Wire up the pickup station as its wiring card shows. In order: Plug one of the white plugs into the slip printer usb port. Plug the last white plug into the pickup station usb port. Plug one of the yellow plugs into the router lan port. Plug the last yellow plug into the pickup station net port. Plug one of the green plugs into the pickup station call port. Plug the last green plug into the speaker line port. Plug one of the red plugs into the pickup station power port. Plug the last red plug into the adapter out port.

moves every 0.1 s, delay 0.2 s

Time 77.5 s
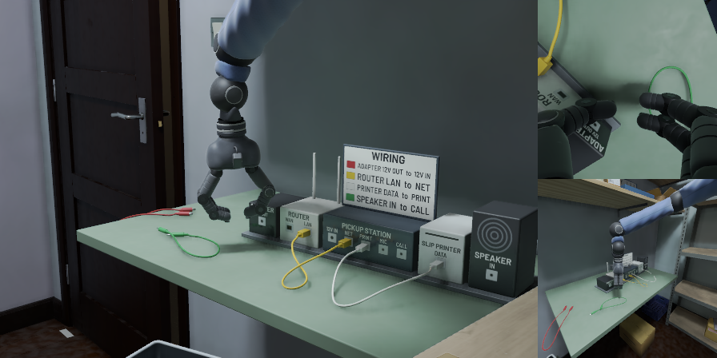C513 R478602608504600503402504480027t500474659i515524660m485524660e512470518

R450502533499477501500e479503549
R451503532498478501500
R458507528498482501500
R465510523499487501500
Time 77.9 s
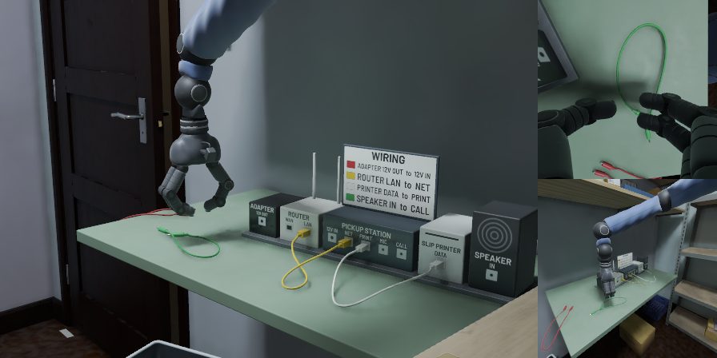C513 R456603623501600501416501446027t500474659i515524660m485524660e502470541

R476509515500492500500
R486506508500495500500
R493502503
hold
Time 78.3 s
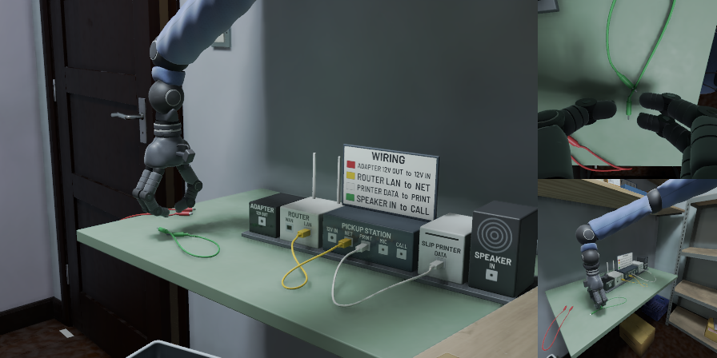C513 R443607632500600499427500432027t500474659i515524660m485524660e496474552

hold
hold
R499505500502501501500t500502500m500499500
R499512498503501502500t500504498i500498499m500497499
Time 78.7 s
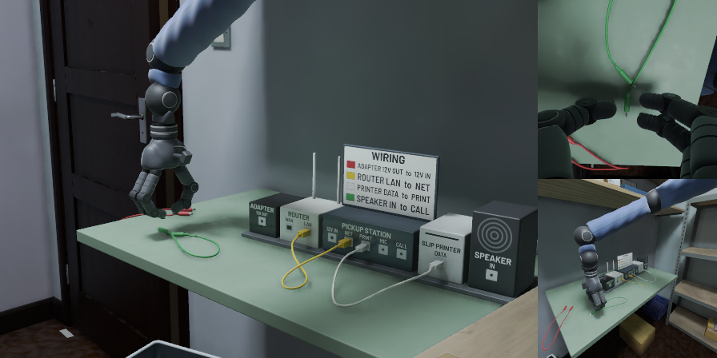C513 R442608632500600499428499431027t500474659i515524660m485524660e495474552

R500517496502501502500t500502500i500499500m500499500
R500519497502501502500t500503499i500498499m500498499
R499517499502501501500t500505498i500496498m500496498e501511494
R499511500t500506497i500495498m500495498
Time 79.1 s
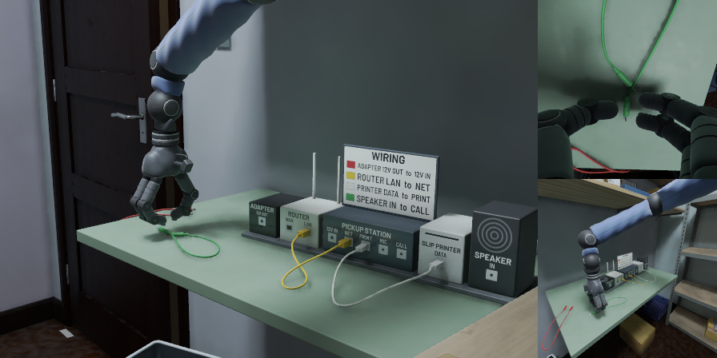C513 R443613632497600502427499432023t500477658i515523660m485522660e497478549

R498505500t500499501i500498501m500499501
R498501500t500498501i500500501m500500501
Rt500496503i500501502m500502502
Rt500498501
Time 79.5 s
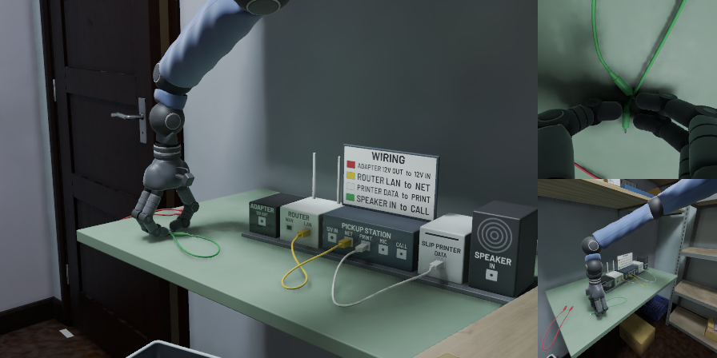C513 R443618631496600504426500433016t500481657i515520659m485519659e496481548

Rt500503501i500497501m500497501
R497499498t500505500i500495500m500495500
R495499495t500505500i500495500m500495500
R493500493t500504500i500495500m500495500
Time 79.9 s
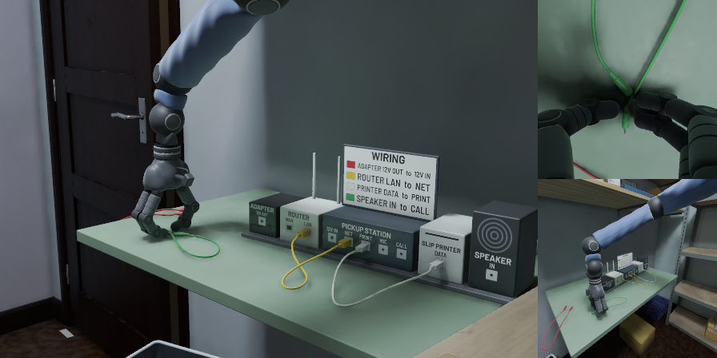C513 R443618631496600504426500433017t500480659i515519660m485519660e497481547

R491500493t500503500i500495500m500495500
R489499494t500503500i500495500m500495500
R488499495t500504500i500495500m500495500
R492499498t500499500i500495500m500495500
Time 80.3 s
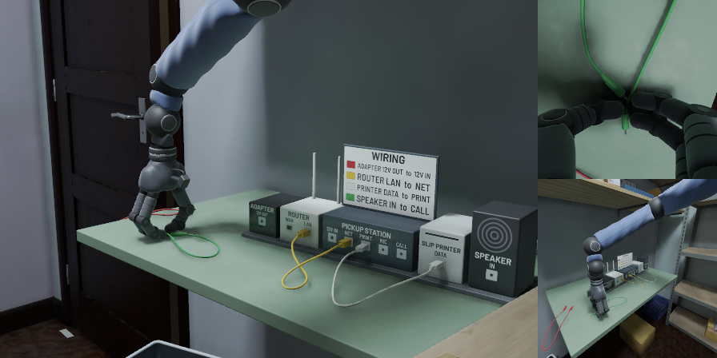C513 R440619628496600504426500433006t500485659i515513660m485513660e497482546

R496499499i500495500m500500499
Ri500494499m500501499
Ri500494499
Rt500502499i500499499m500499500
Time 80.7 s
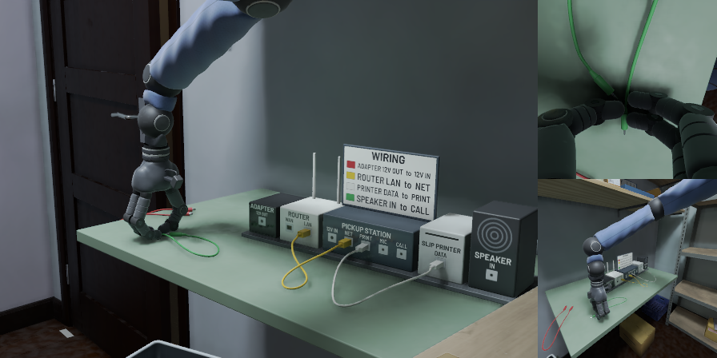C513 R437618627496600504426500433003t500484659i515509661m485509660e497483547

Rt500504498i500499498m500497499
Rt500505498m500496499
hold
hold
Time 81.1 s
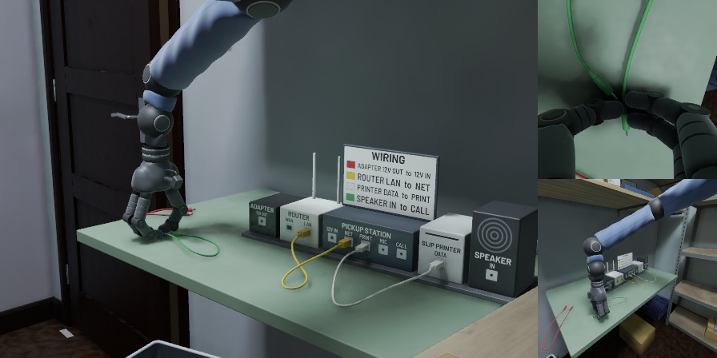C513 R437619627496600504426500433002t500484659i515506660m485510660e497483547

Rt500504498i500497499m500497499
R499497501
R499493500t500505498m500496499
R499485500500502500500i500497498
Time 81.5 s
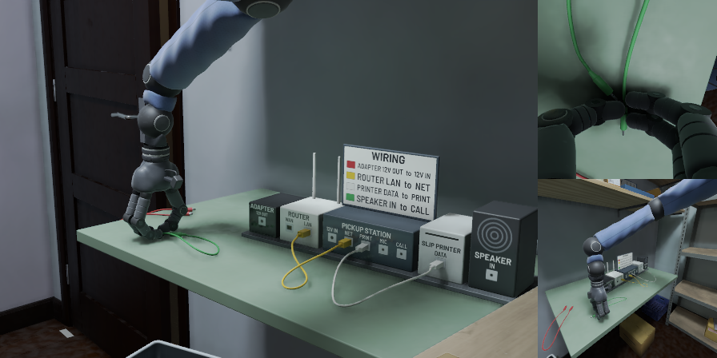C513 R437619627496600504426500433000t500486658i515507659m485509659e497483547

R499476500500505500500t500505497i500496498
R500468498500510500500m500495498
R503461495500517500500t500505497e510480490
R509455492500523500500
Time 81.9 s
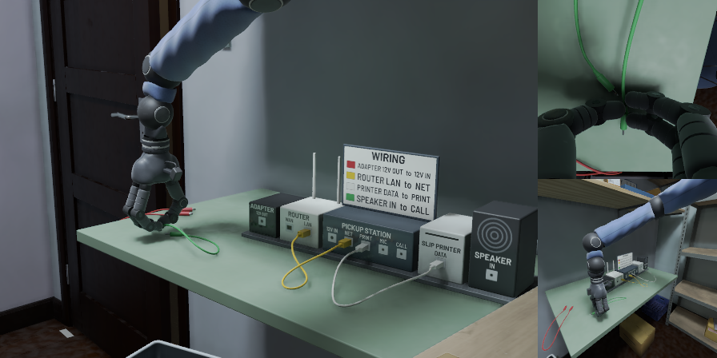C513 R437611627497600504422500437000t500486659i515506660m485509660e499478545

R515453487501527501500
R519453483502529501500
R520453482503531502500
R520452482504531502500e519479459
